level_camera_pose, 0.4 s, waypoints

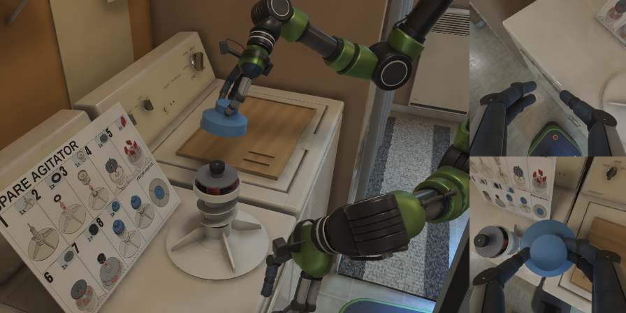R -9 507 973, -47 87 -14, -11 10 99, 48, tips 0 -32 145, 12 32 146, -12 33 147. L 78 638 515, -46 87 -20, -39 0 92, 36, tips 0 27 146, 12 -26 147, -12 -26 147. Base. Camera 776, 1 56 83, 100 -1 0
R498627493453587486489510599048t500500500i500500500m500500500 L519660379454587480461500592036t500500500i500500500m500500500 B500500500

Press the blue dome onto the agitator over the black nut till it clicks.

R494618452468593482454501589033t500517496i500486497m500484497
